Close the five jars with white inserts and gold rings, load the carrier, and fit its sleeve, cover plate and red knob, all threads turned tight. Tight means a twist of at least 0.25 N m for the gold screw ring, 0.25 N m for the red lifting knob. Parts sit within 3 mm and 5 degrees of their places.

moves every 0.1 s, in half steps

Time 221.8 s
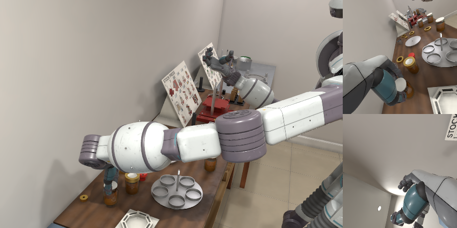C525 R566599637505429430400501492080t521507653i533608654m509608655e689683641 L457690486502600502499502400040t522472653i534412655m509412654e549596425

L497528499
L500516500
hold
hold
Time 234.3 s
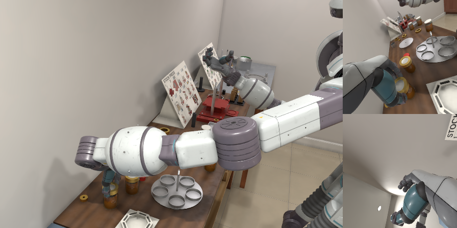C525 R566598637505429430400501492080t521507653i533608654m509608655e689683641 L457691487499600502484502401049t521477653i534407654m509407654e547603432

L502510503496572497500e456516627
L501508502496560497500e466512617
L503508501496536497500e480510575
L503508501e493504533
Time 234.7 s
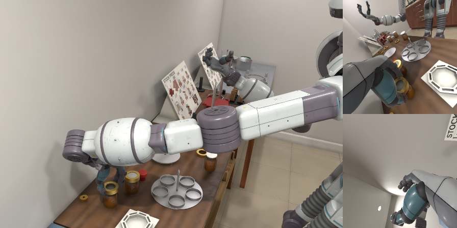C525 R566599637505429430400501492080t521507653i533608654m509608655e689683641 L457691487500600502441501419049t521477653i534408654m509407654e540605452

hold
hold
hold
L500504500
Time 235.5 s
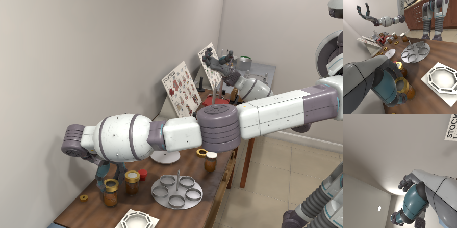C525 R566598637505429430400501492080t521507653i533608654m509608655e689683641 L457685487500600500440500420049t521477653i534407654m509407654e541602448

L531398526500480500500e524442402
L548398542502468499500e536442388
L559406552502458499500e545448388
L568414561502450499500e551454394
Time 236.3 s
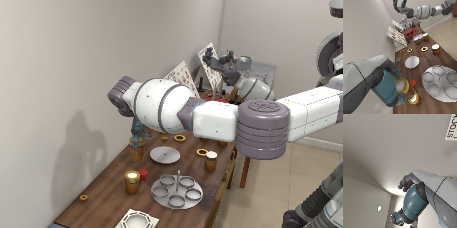C525 R566598637505429429400501492080t521507653i533608654m509608655e689683641 L478650507500600499491499400049t521477653i534407654m509407654e558581410

L576428572503444501500e535460456
L574432568504444500500e526460469
L571434566503448498500e517460481
R497504490500502500500 L570436564502450499500
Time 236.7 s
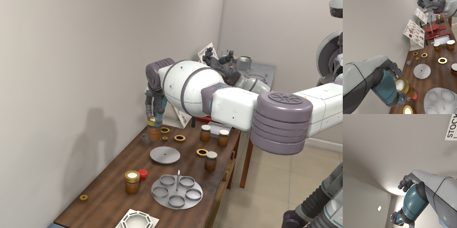C525 R566598637505429430400501492080t521507653i533608654m509608655e689683641 L496634523500600500535500406049t521477653i534407654m509407654e564572403

R491512468500504500500 L570438564502450499500
R486518446500508500500 L571434566502448499500
R478526419500512500500 L574432567502446499500t503474495i498513498m501511497
R472534396500516500500 L575430570500444500500
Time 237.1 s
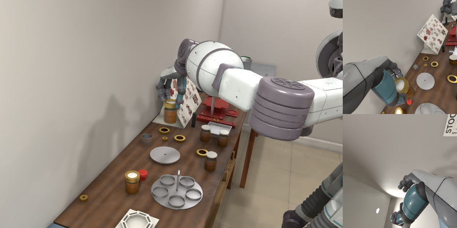C525 R563602626501429429400501498080t521507653i533608654m509608655e690687634 L510621537500600501566500425049t521477653i534407654m509407654e561565406

R470538384500518500500e505534422 L577426574500442500500
R470538384500518500500e506530419 L578426575500440500500
R470538388500518500500e502528417 L580426575500440500500
R471536395500516500500 L581426576499442498500
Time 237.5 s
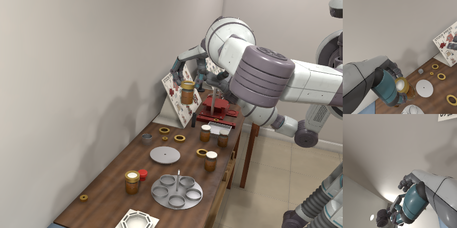C525 R557609602493429430401500510080t521507653i533608654m509608655e690693616 L526605552499600502591502459049t522477653i534407655m509407654e552552423

R478530414502512499500 L580430575497442499500
R484516434502510499500 L578428575497442499500
R490496453 L578428575497442499500e486408656
R492474461 L576436572496446497500e501410650
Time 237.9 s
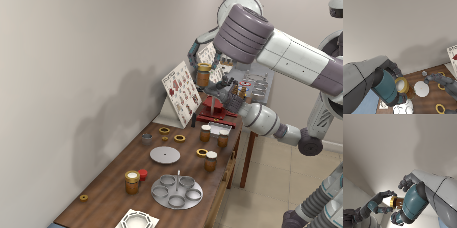C525 R553613587488429431402500517080t521507653i533608654m509608655e689697605 L542591567499600502600501500049t522477653i534407655m510407654e546534453

R494458460 L560460554497458499500e514420616
R493458458e491496512 L537486534499474498500e521436575
R493466463e482498526 L516500512498488497500e516462537
R494472469e483498528 L503498501499496498500
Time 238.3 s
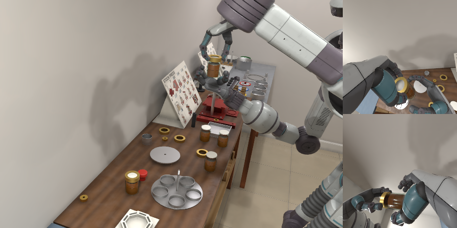C525 R552604580488429431401500517080t521507653i533608654m509608655e686695607 L551586576499600501598501521049t522477653i534407655m510407654e549521470

R494484481e489498522
R497486490
R500494496
hold
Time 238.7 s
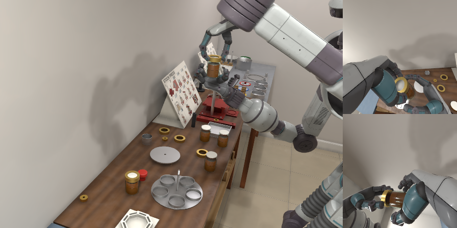C525 R551602577488429430401500517080t521507653i533608654m509608655e684695610 L551586575499600500598501521049t522477653i534407655m510407654e549521470

hold
hold
hold
hold
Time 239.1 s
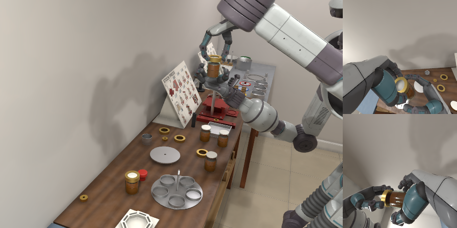C525 R551602576488429430401500517080t521507653i533608654m509608655e684695610 L551586575499600500598501521049t522477653i534407655m510407654e549521470

R501500502t500502500i500499500
R501498502t500506500i500496500m500496500 Lt503467491i497517496m500515496
R501498502t500509500i500492500m500493500 Lt503466491
R499496503t500511500i500490500m500490500 Lt503465490i497518496
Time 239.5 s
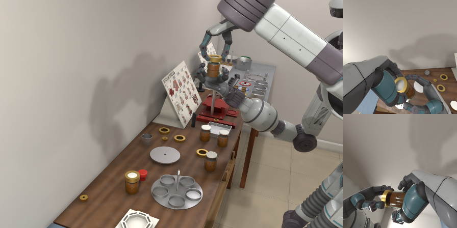C525 R551601577488429430401500517069t521514653i533603654m509604655e684695611 L551586575499600500598501521049t522476653i534407654m509407654e549521470

Rt500511500i500489500m500489500
R501498502t500510500i500489500m500489500
Rt500509500i500489500m500489500
Rt500497500i501500500m500499500
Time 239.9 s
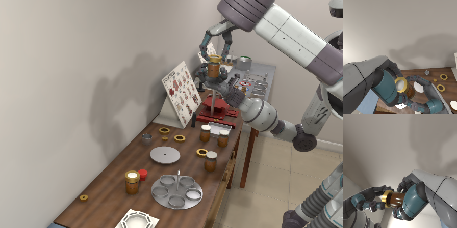C525 R551601577488429430402500517051t521522653i534593655m509594655e684695611 L551586575499600500598501521049t522476653i534407654m509407654e549521470

Rt501510499i500496499m500495498 L500498500500504500500
Rt502524495i499490498m499490496 L499500498500528500500e508494468
R500500500t503534492i498484497m499484495 L499500498500556500500
Ri498484497 L498498497500576500500
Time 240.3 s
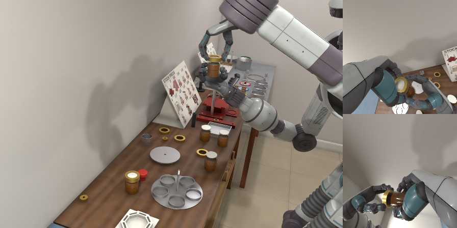C525 R551601578488429430402500517048t521524653i534592654m509593654e683695611 L551586576499600500600501495049t522476653i534407654m509407654e550521464

Rt503534491i498481496m500481495 L497500495502586499500e493554405
L496500497502590499500
L497498499502592499500e498564410
L497498499502592499500
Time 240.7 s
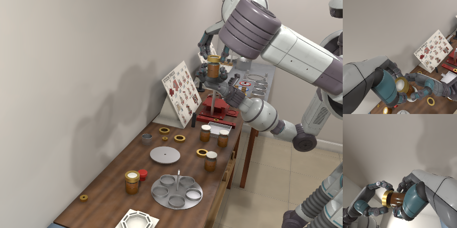C525 R551601577487429430402501517048t521524653i534592654m509592655e684695611 L551586575499600499577500436049t522476653i534407654m509407654e549533446

L497498499503590498500
L497502499503586498500e494568448
L496500500502584499500
L496498500502584499500
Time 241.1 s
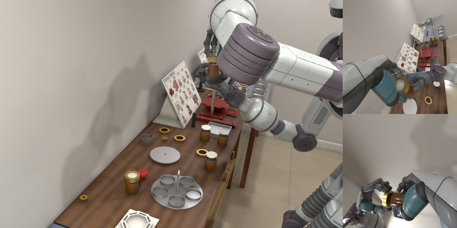C525 R551601577487429430402501517048t521524653i534592654m509592655e684695611 L551586575499600500526500403049t523476653i534407654m509407654e548546437

L497500502501584497500
L497500502501584497500e477554524
L497500504501588497500
L499500503499590498500e471544559
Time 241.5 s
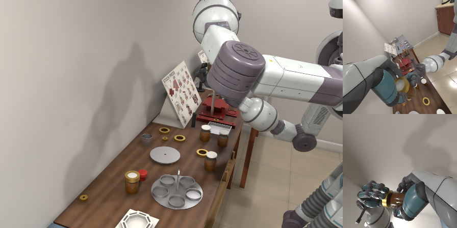C525 R551601577487429431402501517048t521524653i534592654m509592655e683695611 L550586575500600501474501404049t523476653i534407654m509407654e543557441

L499500503499590498500
L499500503499590498500
L499502503497592499500t501466490m500516495e474526594
L499500503498592501500
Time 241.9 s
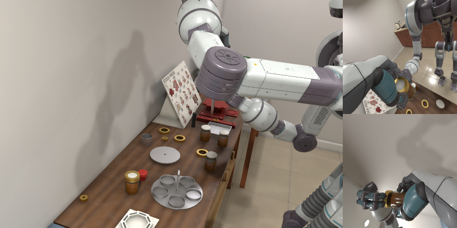C525 R551601577487429431402500517048t520524653i534592654m509593655e684695611 L550587576501600501416501445049t523476653i534406654m509407654e537565456

Rt505535490 L502498503498590501500e485494597
L502500503498590501500e490488597
L501498502497592502500
L501498502497592502500e501470589
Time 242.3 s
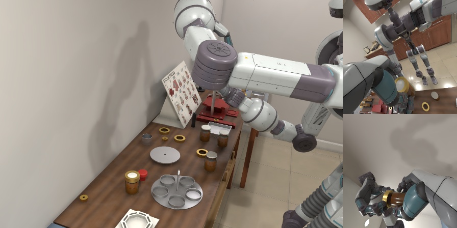C525 R551601577488429431402500517048t521524653i534592654m510593655e683695611 L550587576501600501400501507049t523476653i534406654m509407654e535566475

L502500503497590502500t500466491e511426574
L504498503497584504500e523388554
L505498502499576503500e535362542
L504496500499572503500e548348537
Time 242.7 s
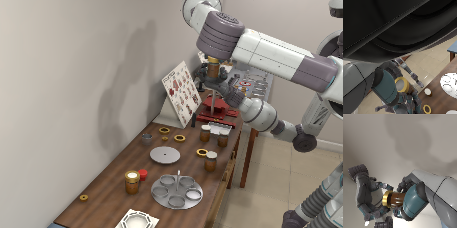C525 R551601577488429430402500517048t521524653i534592654m510593655e683695610 L551587576501600500420501560049t522476653i534407654m509407654e538546487

L503498501499576503500e560350538
L503496501499582503500e564362542
L503498501501582502500e558394534
L503500501501574502500e541432521
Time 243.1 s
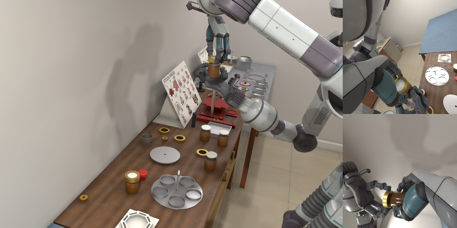C525 R551601578488429431402500517048t521524653i534592654m510593655e684695610 L551587576501600499465501594049t522476653i534407654m509407654e550520495

L500496500501546502500e526460513
L499498498499518503500
hold
L500498500501502502500
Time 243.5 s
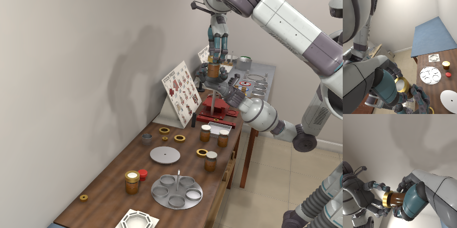C525 R551601577488429430402500517048t521524653i534592654m510593655e683695611 L551587576500600499478501598049t522476653i534407654m509407654e553515496

Rt505535491
Rt504528493i498485497m499485495
Rt502511498i499494499m499494498 L503498501500498500500
Rt499500500i500501500m500501500
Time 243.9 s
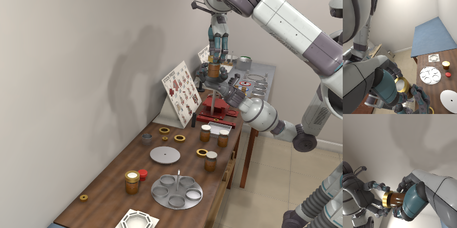C525 R551601577488429430402500517049t521522653i534592654m509592655e683695611 L551587576500600499478501598049t522476653i534407654m509407654e553515496

Rt499500500
Ri500501500m500501500 L498498501503498501500
Rt500501500i500501500m500501500 L500498500
Rt500499500i500503500m500503500 L500498500500494500500
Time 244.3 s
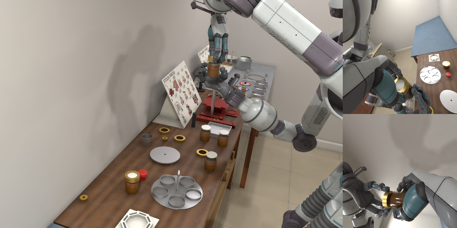C525 R551601577488429430401500517053t521521653i534594654m510595655e683695611 L551587576500600499477500597049t521476653i534407654m509406654e553515496

Rt501494500i500507500m500506500 L501498502500476500500e503496501
Rt501490500i500510500m500508500 L501500502500452500500
Rt500490500i499510500m500509500 L498498501500432500500e502494487
Rt500494500i499506500m500505500 L496500497499420498500
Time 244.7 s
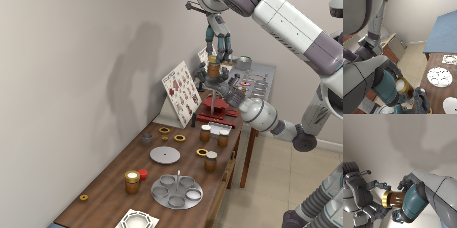C525 R551601577488429430401500517072t521512653i534605654m510604655e684695611 L551587576499600499443501582049t521476653i533407654m509407654e553515495

Ri500502500 L496496497499414498500e499496469
L499500498501412497500
L499498498502412499500e480524435
L499498498502412499500e461560417
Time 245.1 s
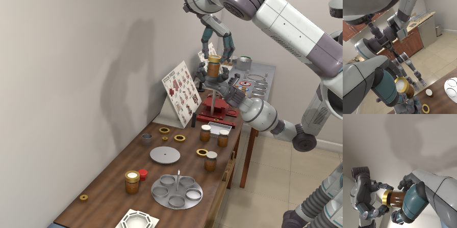C525 R551601577488429430401500517074t521510653i534606654m510605655e683695611 L551587576500600499408500540049t521476653i533407654m509407654e551516486

L495500496501414497500e452584405
L495498496501414497500e459594401
L497502495501412497500e465596400
L501494497502412499500e484572397
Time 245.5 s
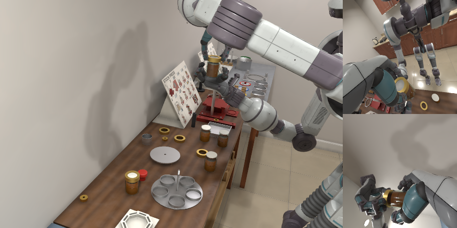C525 R550601577488429430402500517074t521510653i534606654m510605655e683695612 L550587576501600499404500471049t521476653i533407654m509407654e544533467

L501498497503412498500
L503498498503414498500e522498403
L503494496503414501500e536468409
L501498497503412501500e544454418
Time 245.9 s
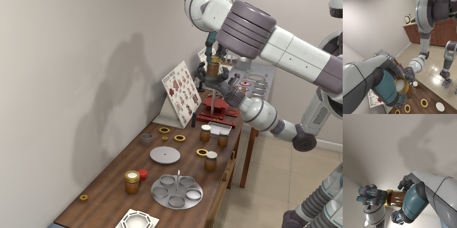C525 R551601577488429430401500517074t521510653i534606654m510605655e683695611 L550587576501600499433500426049t521476653i533407654m509407654e547534449

L501500497504412500500e553442430
L502496499504414500500
L503500498503418501500e567412460
L503496501503424501500
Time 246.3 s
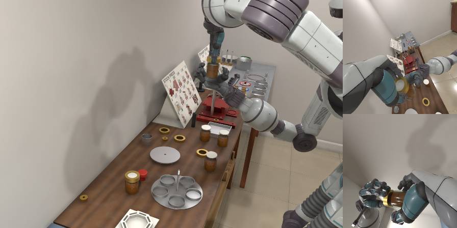C525 R551601577488429430401500517074t521510653i534606654m510605655e684695611 L550587575502600501495501400049t521476653i533407654m509407654e559520438

L503494501501428502500e588378506
L503500501501430502500
L504498500502432503500
L504496500502436503500e597388556
